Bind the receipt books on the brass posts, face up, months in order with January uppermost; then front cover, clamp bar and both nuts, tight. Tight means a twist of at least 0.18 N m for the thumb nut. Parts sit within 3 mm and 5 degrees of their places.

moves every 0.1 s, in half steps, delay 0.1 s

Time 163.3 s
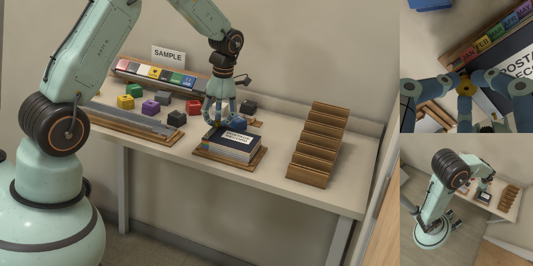C530 R525657545500600500496500400018t500484645i515506645m482507646e470544500

R497500499500530500500
R497500499500528500500
R497500499500526500500
R496500499500518500500
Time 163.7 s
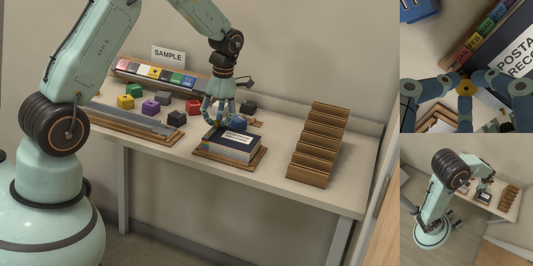C530 R525657545500600500476500403019t500484646i515506645m482508646e470544500

hold
hold
R497500499501514502500
R497500499501526502500t501512494m515480488
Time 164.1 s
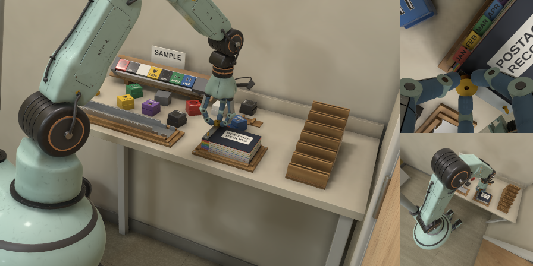C530 R525657545500600500470500405019t500484646i516506645m483509646e470544500

R498500501500528500500
R497500499500530500500t501510495m518488489
R494500496498530501500t501508495i475502488m516499493
R492500494498528501500t500509495i479497489m513509498
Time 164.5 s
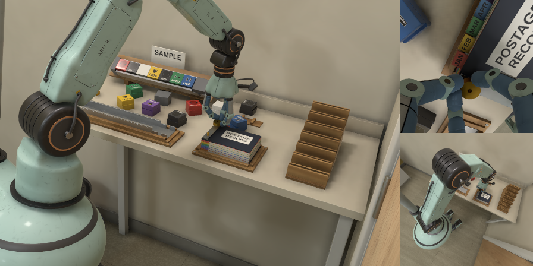C530 R526657545501600501451501413012t500488644i514507645m489490638e470544500

R490502495501528502500i479500490m513507496
R490502495501526502500m513505496
R490502495498518501500i479502490m512505497
hold
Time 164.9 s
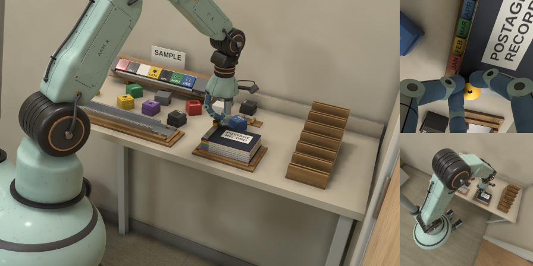C530 R526656545501600501435501424009t500490643i513505644m490492639e470544499

Ri479503491m511504497
hold
Rt500505497i485499493m508502498
Rt500502499i495501498m503501499
Rt500499500i501501500m499501500
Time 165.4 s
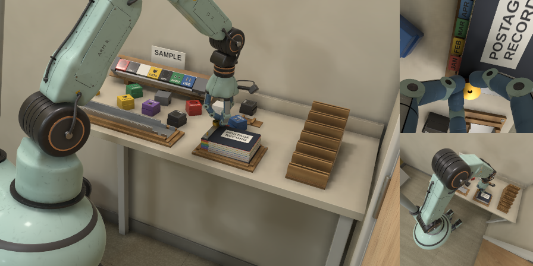C530 R526656545501600501434501425010t500489643i514504645m489492639e470544499

Rt500497500i502503500m497502501
Rt500496500i503504500m496504501
Rt500488501i508509500m487511505
Rt500486502i508510501m486520508
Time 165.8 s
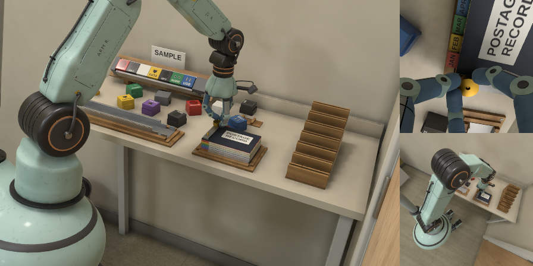C530 R525656545501600500433501425019t500483644i518507645m486492638e470544499

Rt500488502i506507501m485520507
Rt500496502i502503501m496513504
Rt500500501i500500501m501505501
hold
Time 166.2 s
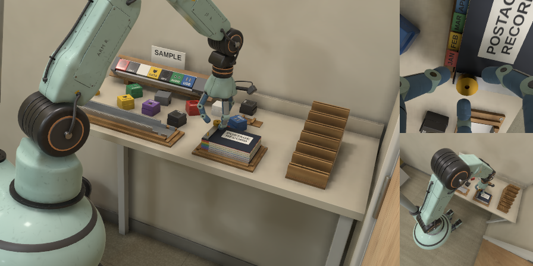C530 R525657545500600500434500425042t500471646i525515646m473513646e470544500

Rm502500500
R500498500t500501500m501501500
R498488501t500505498i495497498m505498498
R495476504500498500500t500501500i499500500m500501500
R484468510500494500500m500500501
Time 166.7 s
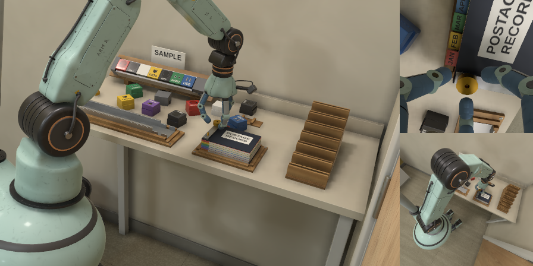C530 R524656545500600500434500425038t500473646i523514646m477514646e470544499

R469468520500488500500i502501501
R445480536500468500500
R425492552500448500500
R416498557500432500500
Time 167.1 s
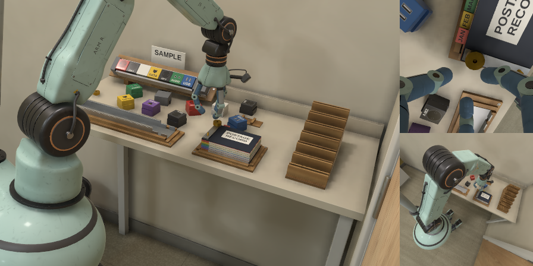C530 R518650549501600500444500417038t500473647i523514647m476514647e465541498

R416500555501420502500
R416500555501410502500
R416500555500404500500
R414500556500400500500
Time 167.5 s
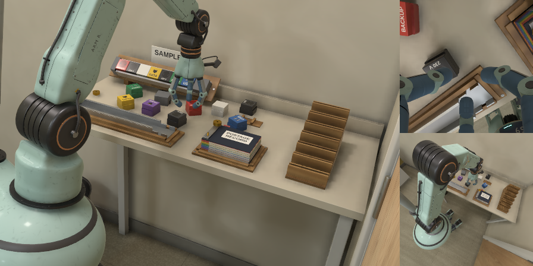C530 R499650562500600500499500400038t500473647i524514647m477514647e459540501

R414500556499394503500
R417500555499392503500
R416500555501390502500
R416502555501388502500
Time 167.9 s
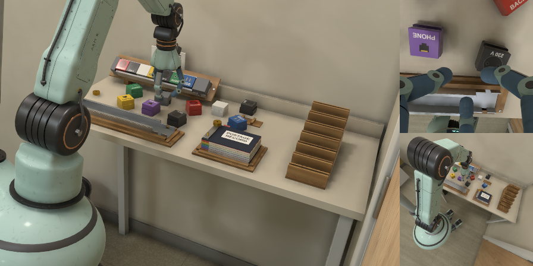C530 R481649574500600499571499429038t500473647i524514647m477514647e454541506

R416500555500386500500
R416500555500388500500
R416500555501390502500
R417502555501394502500
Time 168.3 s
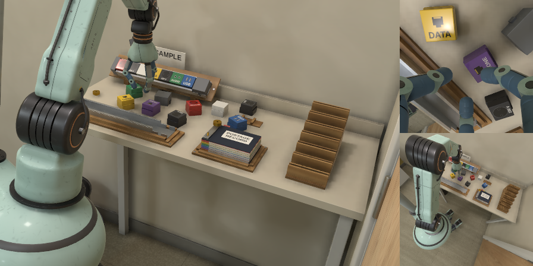C530 R462649586501600499600499507038t500473647i524514647m477514647e449543513

R416500555501394502500
R416500555501398502500
R416500555500404500500
R417502555500410500500
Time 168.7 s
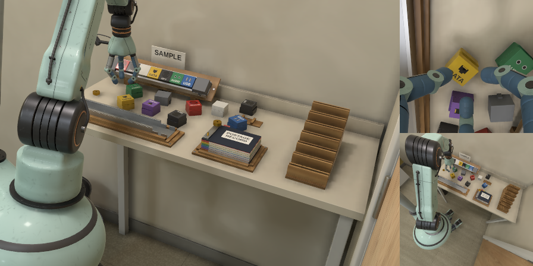C530 R444649598500600500566500575038t500473647i524514647m477514647e443548521

R421506551501416502500
R432514543501426502500
R444524535500436500500
R459536527500454500500
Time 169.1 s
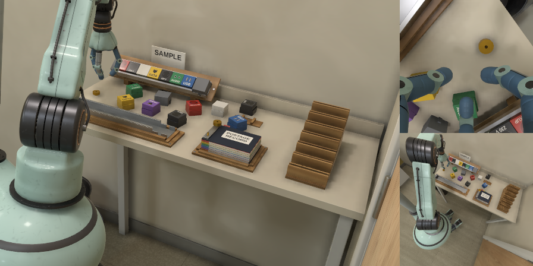C530 R427651609500600499508501600038t500473647i524514647m477514647e435555530

R471544521503470501500
R481538513503484501500
R487526507
R493514505500498500500
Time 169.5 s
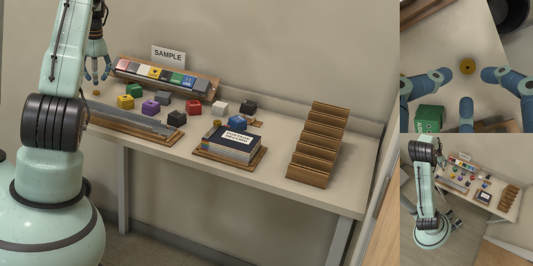C530 R420659613500600500483500599038t500473647i524514647m477514647e432561535

hold
R500502500
hold
hold
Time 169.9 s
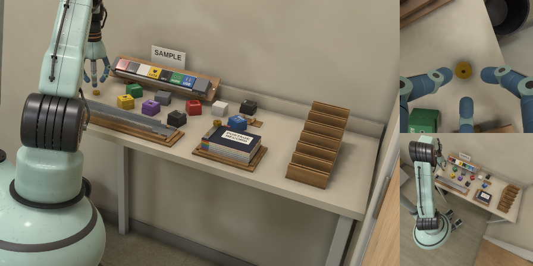C530 R420661614500600500482500598038t500473647i524514647m477514647e431562537

hold
R502508499t500501500i499499500m501499500
R504518499
R506526500500502500500t500504499i495497498m505497498
R506530500t500501500i499500500m501499500
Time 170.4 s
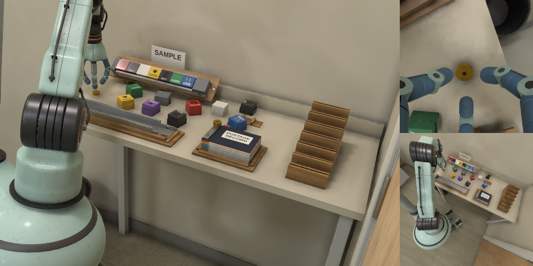C530 R420663614500600500482500598037t500474647i523513647m477513647e432563537

R504528499t500504499i495497498m506497498
R502524499t500499501i501501501m499501501
R500518500t500499501i501500501
R500512500m498501501
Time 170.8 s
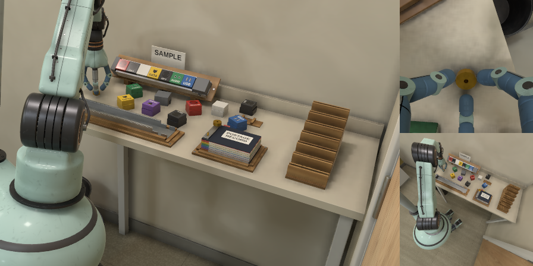C530 R421669614500600500483500599029t500477646i520511645m481511646e432565539

R500506500
hold
Rt500506500i495498500m504497500
hold
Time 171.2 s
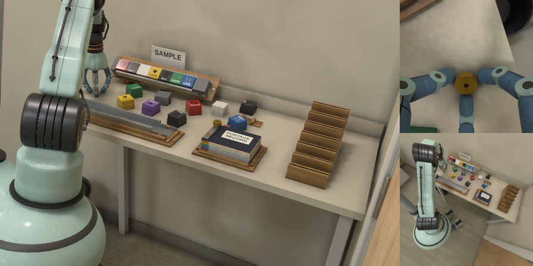C530 R421670614500600500483500599033t500475647i521512647m479512647e432566539

Rt500506500i495497500m505497500
Rt500506500i495497500m505498500
Rt500501500i500499500m505498500
Rt500504498i496497498m504498498
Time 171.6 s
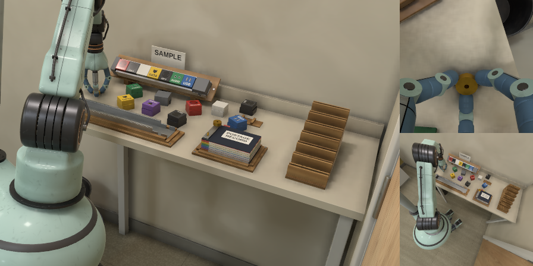C530 R421670614500600500483500599022t500481648i517510647m483509647e432565539

R500502500t500508496i490494495m509494495
Rt500510495i488494494m509494494
Rt500509496
hold
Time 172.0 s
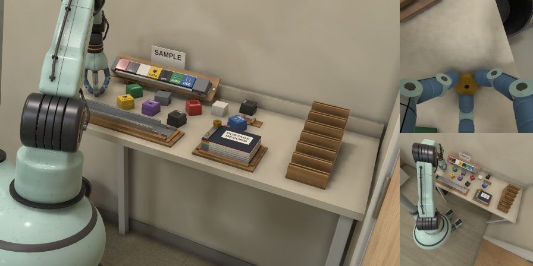C530 R421670614500600500483500599020t500482647i516509647m485509647e432566539

Rt500508497m510494495
Ri490494495
hold
R500496500
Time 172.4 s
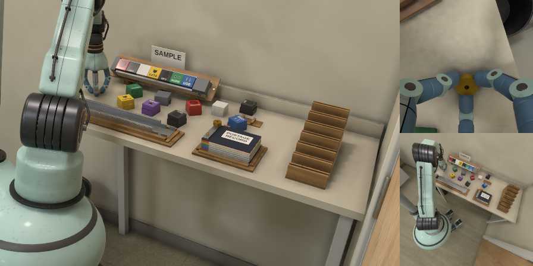C530 R421671614500600500483500599020t500483647i516510647m484509646e432566539

R500482500
R502462499
R501440497
R505424496500502500500
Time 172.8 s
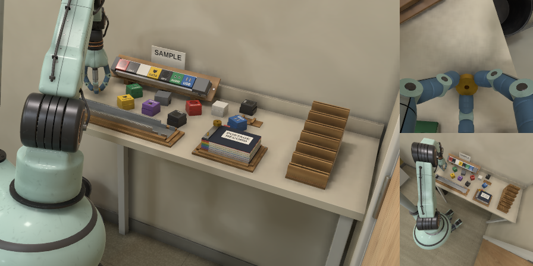C530 R421666614500600500483500599020t500483647i516510647m484509646e432564538

R514424486500504500500
R527434475
R550460457498494501500t500509495i489494494m511493494
R572482439498482501500t500510495i487493493m513493493
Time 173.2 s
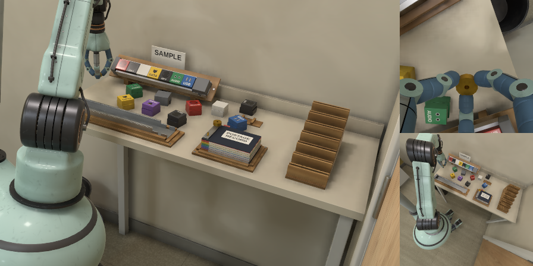C530 R424651611500600500484500599020t500483647i516510647m484509646e434556531

R586494425500466500500t500508496i490495495m510494495
R593498421499454498500i489494495m512494494
R596500417499446498500t500510496i488493494m513493493
R594500418499442498500t500511495i487492493m514492492
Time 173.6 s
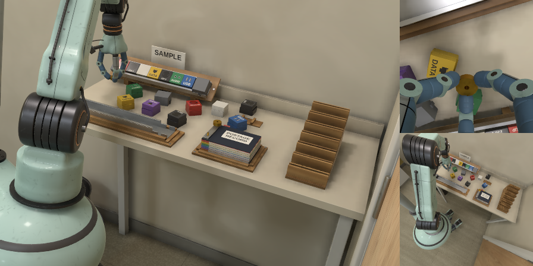C530 R442649595500600500462500592020t500483646i515510646m484509646e442546519

R596500417497436499500
R594500418497434499500
R596500417499432498500m514492493
R594500418499432498500
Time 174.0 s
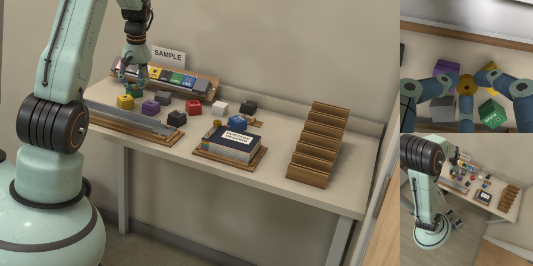C530 R462649577500600500424499565020t500483646i516509646m484509646e449539506

R597498415497432499500
R596500417497436499500
R596500417499440498500
R598500417499442498500
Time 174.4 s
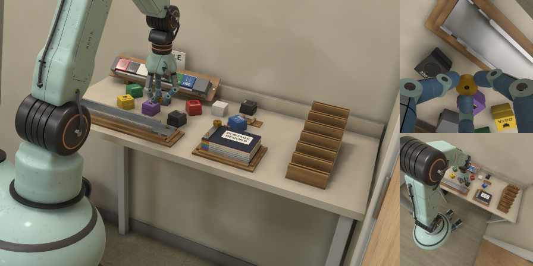C530 R483649559499600500402499522020t500483646i516509646m484509646e452536496

R597500415499448496500
R596500417499456496500
R593500421497462499500
R585500428497468499500
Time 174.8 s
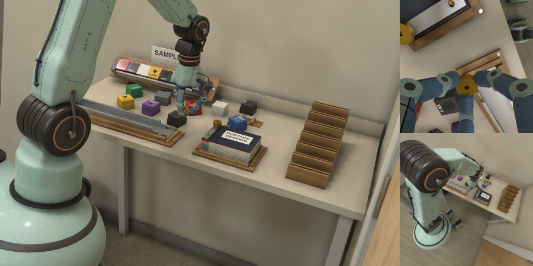C530 R503649541500600501401500483020t500483646i516509646m484509646e455535490

R559502452499476498500
R533504473499480498500
R515504488497488499500t500509496i488495494m512493494
Rt500507497i490496495m510494495
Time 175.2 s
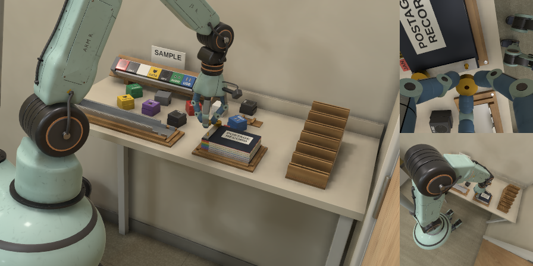C530 R516649529500600501407500464020t500483646i516509646m484509646e460535489

R502500499499498498500
Ri490495496
hold
hold
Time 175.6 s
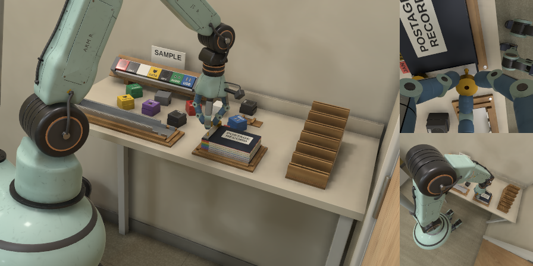C530 R517649529500600500408500462020t500483646i515510646m484509646e460536489

R501508502
R503518501
R503520501
R500518500
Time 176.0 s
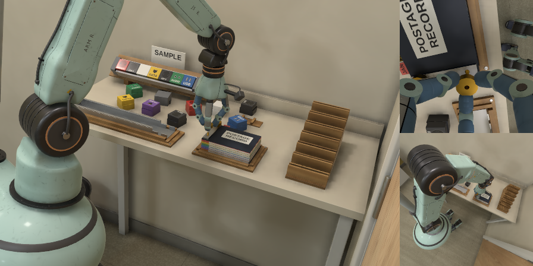C530 R517651529501600500408500462020t500483646i515510647m484509646e461536489

R500516500
R500514500
R500512500
R500514500t500508497i489493495m513494494
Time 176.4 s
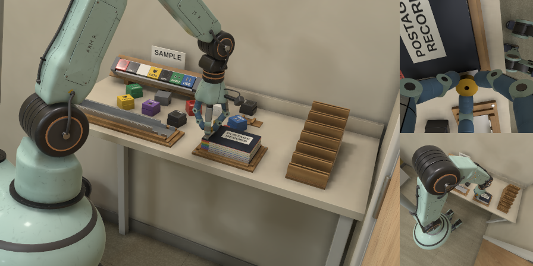C530 R517655529501600500408501462020t500483646i515510646m484509646e462537491

Rt500510496i488493494m514494493
Ri487493494m515493493
R499510498t500511495
hold
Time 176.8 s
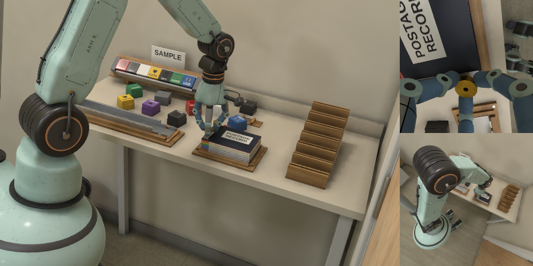C530 R517655529501600500408501462019t500483646i515509646m484508646e463537491

hold
R499506498
R499500498
R499494498
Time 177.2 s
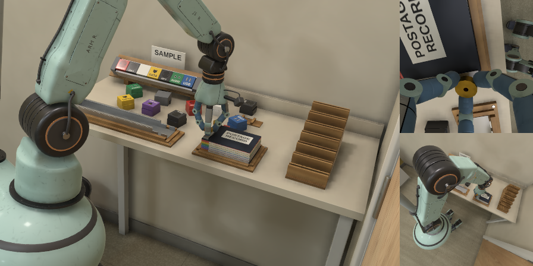C530 R517655529501600500408501462019t500483646i515509646m484509646e463537491

R500486500
R500480500t500507497i490496495m511494494
R500480500
R500484500
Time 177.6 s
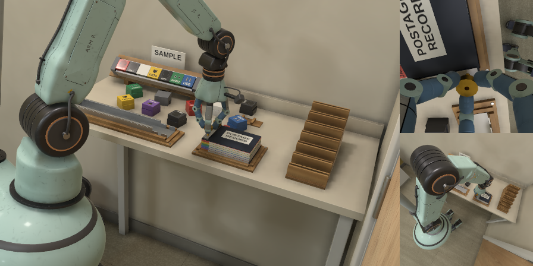C530 R517652529501600500408501462020t500483646i516509647m484509646e461536490

R500488500m511494495
hold
hold
hold
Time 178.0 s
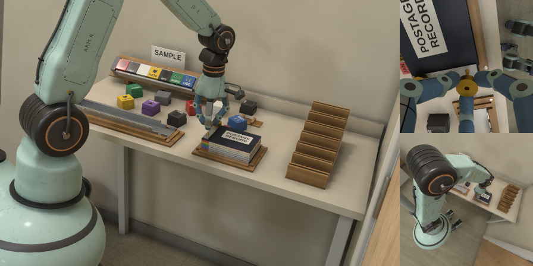C530 R517650529501600500408500462020t500483646i516510646m484509646e460536489

R501506502
R503514501
R502518499
R500518500
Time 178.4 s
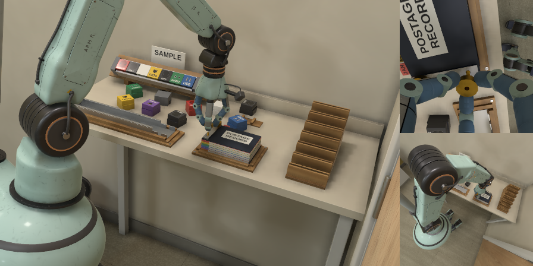C530 R518651529501600500408500462020t500483646i516510646m484509646e461536490

R498518501
R500516500
R500512500
R500508500
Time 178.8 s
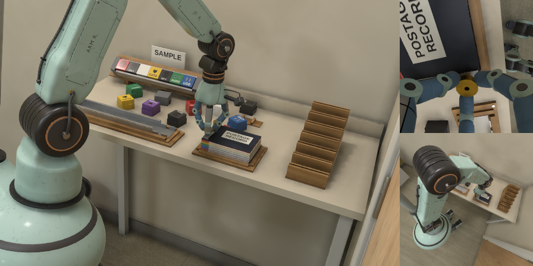C530 R518655529500600500408500462020t500483646i516510646m484510646e463537491

R500506500
Rt499506497i489495495m512493494
Rt499507497i487494494m513492494
Rt499508497i486494493m514492493
R500500500500508500500
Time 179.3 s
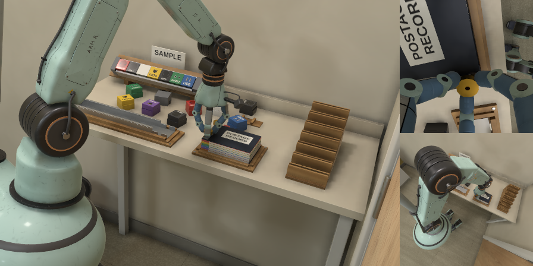C530 R517656529501600500408501462020t500484646i516510647m484510646e463538491

R500500500501550502500t499509496i484493492m515491492
R499500498501594502500t499508497i485494493m514491493
R499500498500616500500t499507497i487495494m512492494
R497500499500620500500t499508497i485494493m513491493
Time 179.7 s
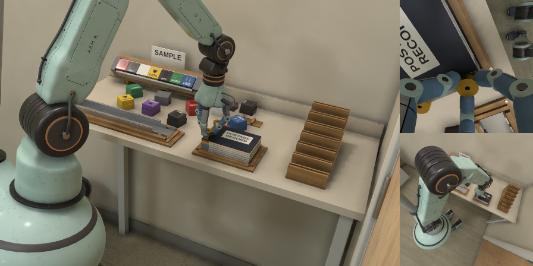C530 R517656529500600500400500497019t500484646i516510647m485510646e463538491

R497502497500618500500t499510496i484494492m515491492
R497502497500620500500t499511495i483494491m516491491
R496500499501618502500
R496500499501620502500
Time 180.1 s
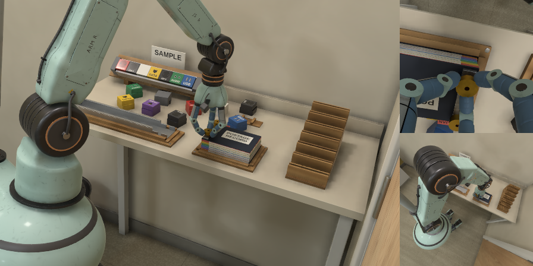C530 R517656528501600500435500576019t500484646i515510646m484509646e463537491

R496500499501620502500
R494500502501618502500
R494500502501622502500
R495500504500620500500
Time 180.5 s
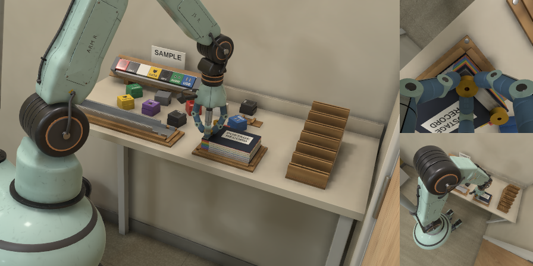C530 R517656528500600500519500598019t500484646i514510646m483509646e463537491

R495500504500618500500
R497500503503620501500
R498500505503620501500t499509496i486492492
R498500505500620500500
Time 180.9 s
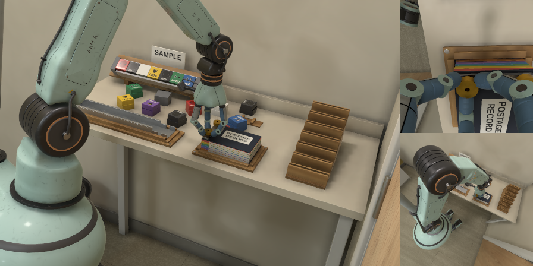C530 R516656529500600500589500546019t500485646i514511646m483510646e463537491

R499500504500618500500
R499500504502620499500
R499500504502622499500
R501500504502620499500t499507496i485491491
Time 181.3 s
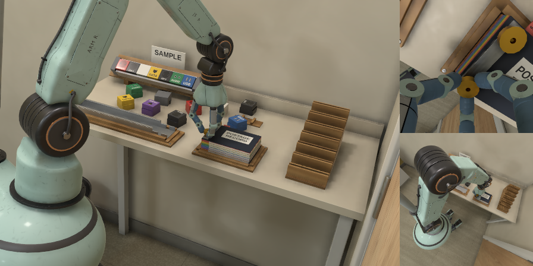C530 R517656529500600499591500459019t500485646i515511646m483511646e463538491

R501500504502622499500
R501500504502620499500
R503500501502622499500
R503500501502622499500
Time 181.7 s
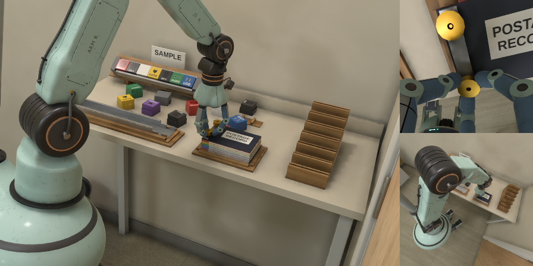C530 R517657530500600500526500403019t500485645i516511647m484511646e463538492

R503500501502620499500
R502500499500612500500t499508497i482493491
R500500500500570500500
R501500502
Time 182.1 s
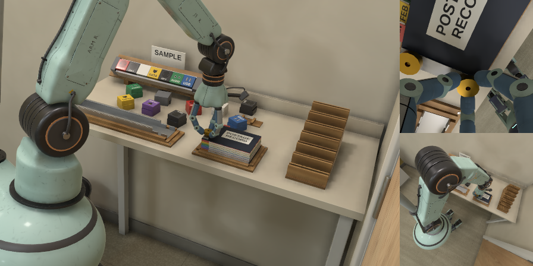C530 R517657529500600500442500419019t500484646i516510646m485510646e464538491

R501500502500504500500
hold
Rt499506497i486496494m511492494
Rt500502499i495498498m504497498
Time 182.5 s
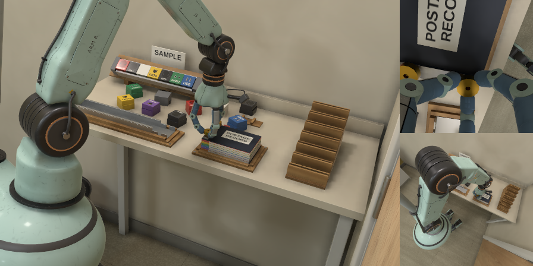C530 R517657529500600500432500426019t500484646i516510646m485510646e464538491

Rt500499500i501500500m499501500
Rt500498500i502501500m498501500
Rt500498500
hold
R500500500500492500500t500495500i503502499m497502500
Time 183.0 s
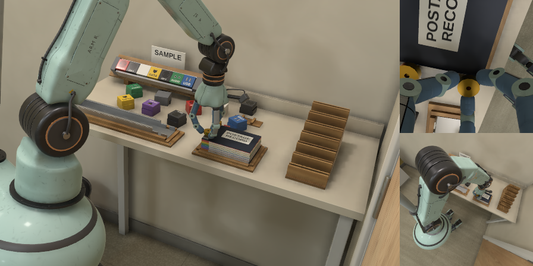C530 R517657529500600500433500426024t500482646i519511647m483512646e464538492

R497498499500450500500t500495500m496502500
R496496499500406500500i502501500m497500501
R496496499500384500500t500498500
R498498501500380500500
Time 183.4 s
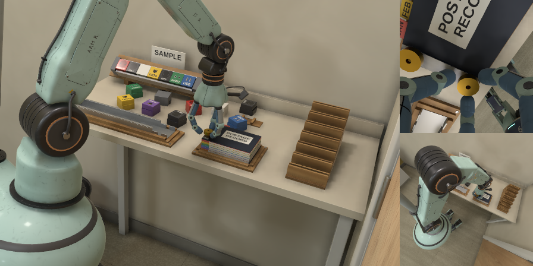C530 R517656529500600500463500407032t500477646i521513646m480513646e463538491

R500500500500378500500
R500500500500380500500
R499500498500382500500
R499500498500380500500
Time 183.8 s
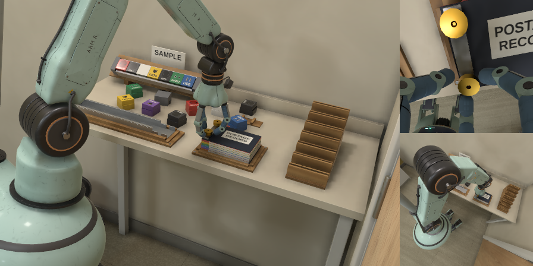C530 R517656529500600500550500413033t500476646i521513647m479512647e463537491

R499500498500380500500
R500500500500378500500
R500500500500378500500
R500500500499382498500
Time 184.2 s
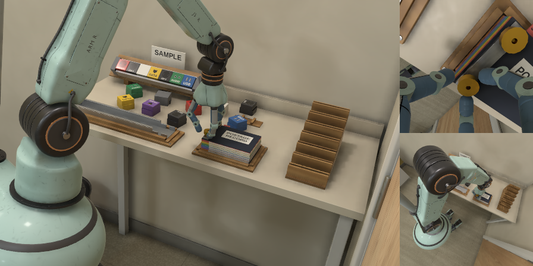C530 R516656529500600500599500485033t500476646i521513647m479512647e463537491

R500500500499380498500
R500500500498378501500
R501500497498380501500
R502500499500382500500
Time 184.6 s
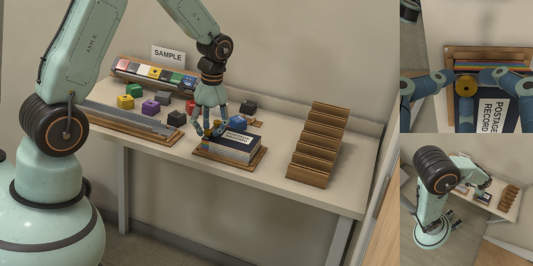C530 R516656529500600500573500568033t500476646i521513647m479512647e463537491

R500500500500380500500
R500500500500378500500
R503500501499382498500
R503500501499380498500
